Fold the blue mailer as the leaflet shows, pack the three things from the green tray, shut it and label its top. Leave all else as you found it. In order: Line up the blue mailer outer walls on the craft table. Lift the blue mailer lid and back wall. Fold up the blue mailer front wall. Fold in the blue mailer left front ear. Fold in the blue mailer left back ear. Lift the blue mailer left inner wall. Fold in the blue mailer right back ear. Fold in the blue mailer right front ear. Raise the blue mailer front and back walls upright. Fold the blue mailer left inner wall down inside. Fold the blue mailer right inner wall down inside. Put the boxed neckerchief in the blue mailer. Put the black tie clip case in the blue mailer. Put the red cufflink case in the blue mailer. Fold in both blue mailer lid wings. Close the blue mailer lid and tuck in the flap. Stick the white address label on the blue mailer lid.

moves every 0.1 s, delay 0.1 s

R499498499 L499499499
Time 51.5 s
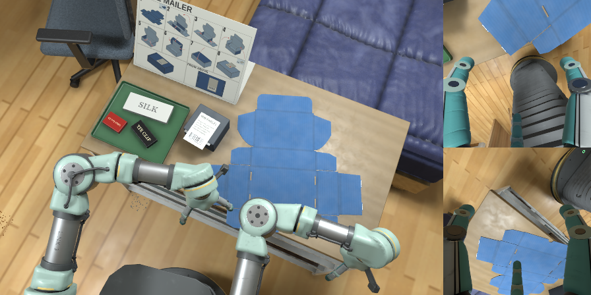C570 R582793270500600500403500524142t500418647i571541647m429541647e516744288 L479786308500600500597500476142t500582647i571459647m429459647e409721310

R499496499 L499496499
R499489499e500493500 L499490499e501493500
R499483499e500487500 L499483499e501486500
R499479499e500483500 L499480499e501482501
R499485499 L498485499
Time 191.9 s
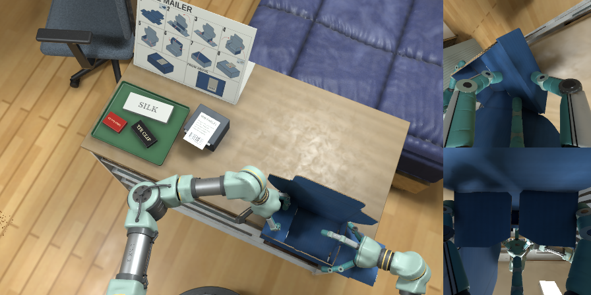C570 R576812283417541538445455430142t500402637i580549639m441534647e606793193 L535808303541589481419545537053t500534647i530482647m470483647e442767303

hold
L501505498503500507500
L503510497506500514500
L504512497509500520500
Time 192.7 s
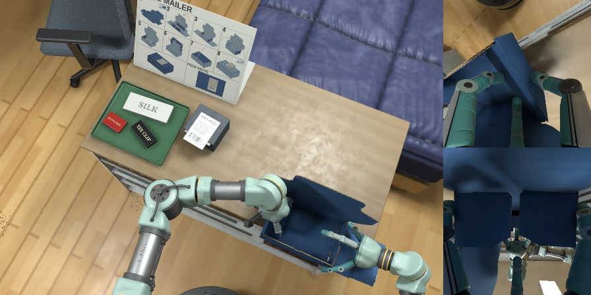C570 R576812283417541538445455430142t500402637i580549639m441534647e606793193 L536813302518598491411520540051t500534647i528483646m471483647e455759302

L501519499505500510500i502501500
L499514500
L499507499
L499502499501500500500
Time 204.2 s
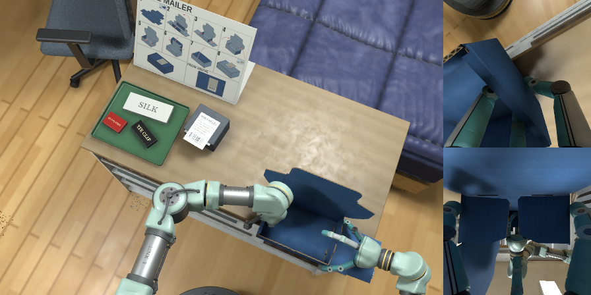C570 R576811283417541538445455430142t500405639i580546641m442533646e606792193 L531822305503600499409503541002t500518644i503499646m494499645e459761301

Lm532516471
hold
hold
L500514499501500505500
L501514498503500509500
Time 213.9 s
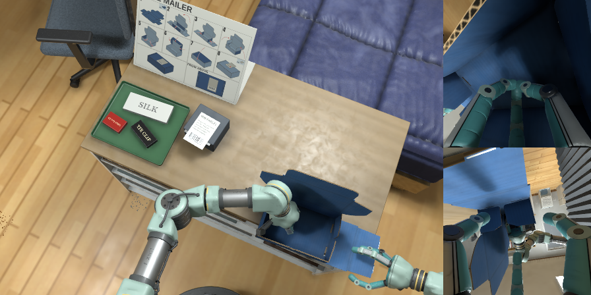C570 R595808269418544536443439445099t500442647i550529647m450529647e614783183 L547823298531594485412535533000t500505645i506495647m494495646e459771298

R506500494490504503500t500502500i494497500m505497500 L499506499m531519471
R506500494490505503500i501501500m499501500 Li469519471
R507499494489505503500t500504500i499499500m502499500 Lt500477484
R508499494489505502500i496498500m504498500
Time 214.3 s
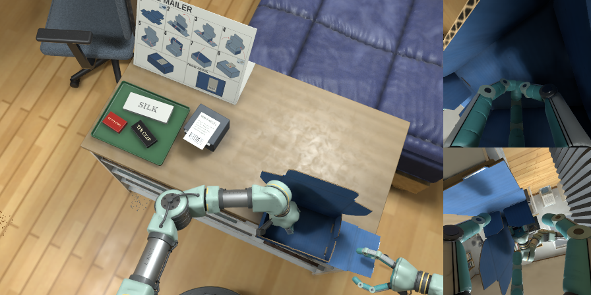C570 R598808266419546535442430457092t500445647i546527647m453527647e615782182 L548823298532594485412535533000t500504644i505495646m495495646e459772298

R508499494488505502500t500509500i487492499m513492499 Li468520471m532520471
R508501493488506503500t500499500i499499500m501499500
R508501493487506503500t500510499i489494498m511494498 Lt500476484
R508501493487507503500t500502500i502501500m498501500
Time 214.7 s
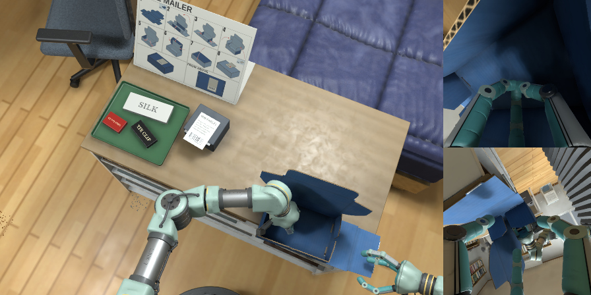C570 R601808264419548534442425469077t500450647i539522647m461522647e616780182 L548823298532594485412535533000t500504644i505496646m495495646e459772298

R508501493486507503500t500503500i499500500m501500500
R509503492486507503500t500501501i502501501m498501501
R510505491485507503500t500504500i498499500m502499500
R511507491485508503500t500507499i491495499m509495499
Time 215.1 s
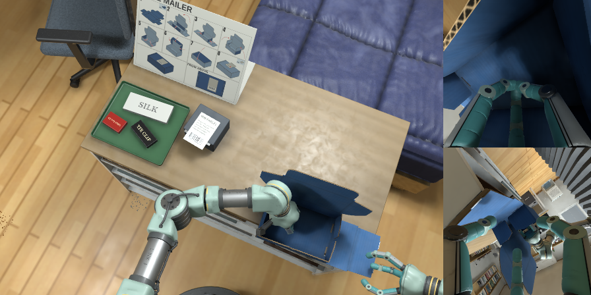C570 R604809262420551533443419487073t500454647i538522647m462522647e617778181 L547823298532594485412535533000t500503644i505495646m495495646e459772298

R511508491484508504500t500503500i497498500m503498500
R511511490484509504500t500505499i494497499m506497499
R510513490484509504500t500513497i486492496m514492496
R508513492488507502500t500505500i496498500m504498500
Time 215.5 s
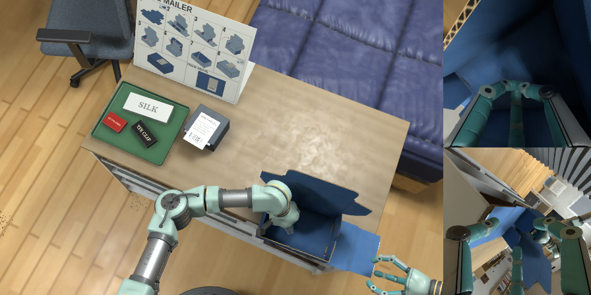C570 R609812259421553531447416507061t500460646i533519646m467519646e617777181 L547823298532594485412535533000t500503644i505495646m495495646e459772298

R505510495t500500501i501501501m499500501
Rt500506500i493496499m507496499
Rt500500501i502501501m498501501
R499499500
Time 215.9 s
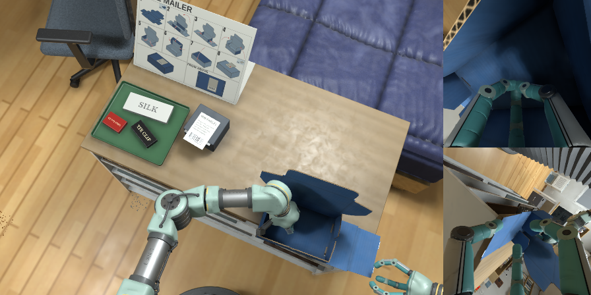C570 R611816257422555530449416519047t500467646i527516646m473515646e617777181 L547823298531594485412535533000t500503644i505495646m495495646e459772298

hold
hold
hold
R499506500
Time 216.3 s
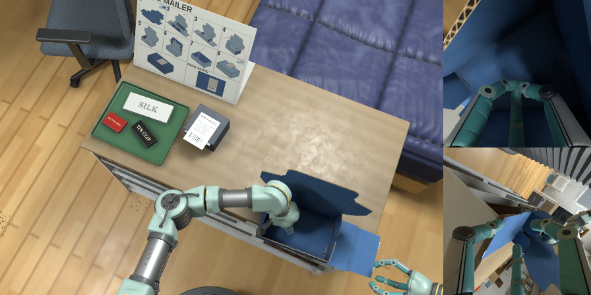C570 R611816257422555530449416519051t500466647i529517646m471517646e617777181 L547823298532594485412535533000t500503644i505495646m495495646e459772298

R500514500
R500520500
R497520501
R485513506
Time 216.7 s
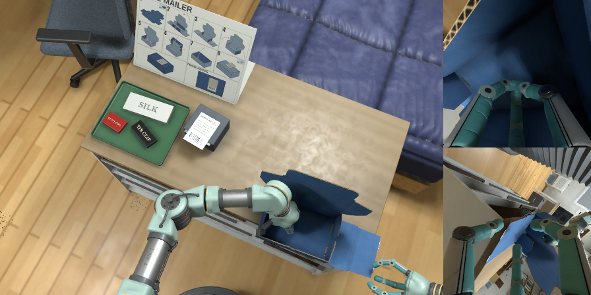C570 R612821257422555530449416519051t500466647i529517646m471517646e617778182 L547823298532594485412535533000t500503644i505495646m495495646e459772298

R473504510
R473488511500499500500e496509498
R482475508500499501500
R491466506501500502500
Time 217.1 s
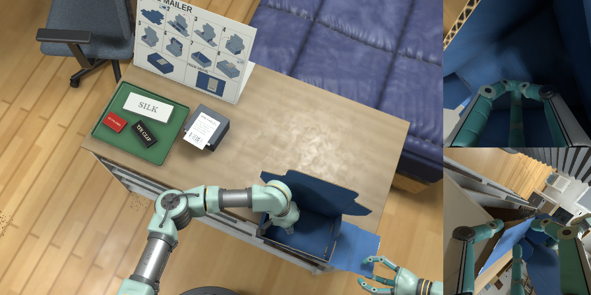C570 R604822260422555529449416519051t500466647i529517646m471517646e615782182 L547823298532594485412535533000t500503644i505495646m495495646e459772298

R494463506
R493463509502500503500
R491465514502500505500
R489466517502500506500t500502499
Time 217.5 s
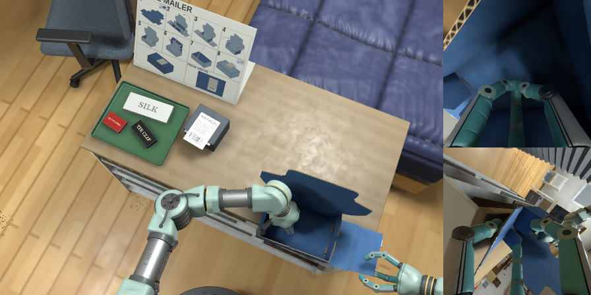C570 R602810262420552530451415518052t500465647i529517646m471517646e616780182 L547823298531594485412535533000t500503644i505495646m495495646e459772298

R488468519502500506500
R486470519503500506500
R483472520503500507500
R482473521503500508500t500502500
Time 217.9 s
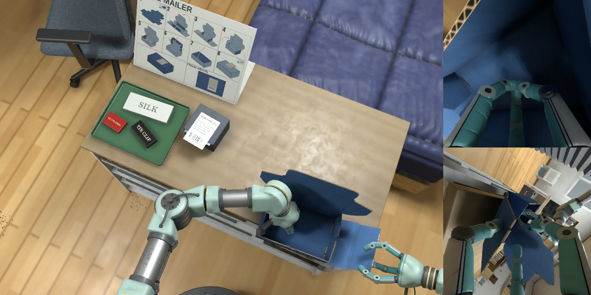C570 R598800269417545532457411516051t500465646i529517646m471517646e616778187 L547823298531594485412535533000t500503644i505495646m495495646e459772298

R481474522503500508500
R478478522503500508500t500502500
R475482523503500508500
R473485523503500509500
